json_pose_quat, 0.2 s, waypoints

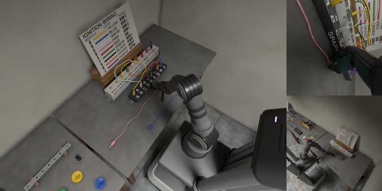R 447 -233 874, -1 -43 -90, 100 -2 0, 0, tips 13 31 104, 14 50 105, 5 37 59. Base. Camera 136 379 1873, 31 -43 -85, -81 -59 1
{"arm": {"position": [0.447, -0.233, 0.874], "rotation": [0.153, 0.698, 0.682, -0.157], "gripper": 0.000, "thumb": [0.013, 0.031, 0.104], "index": [0.014, 0.050, 0.105], "middle": [0.005, 0.037, 0.059]}, "base": [0.000, 0.000, 0.000]}

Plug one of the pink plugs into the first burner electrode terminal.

{"arm": {"position": [0.446, -0.232, 0.887], "rotation": [0.153, 0.701, 0.679, -0.158], "thumb": [0.016, 0.053, 0.094], "index": [0.017, 0.028, 0.095], "middle": [0.005, 0.037, 0.056]}}
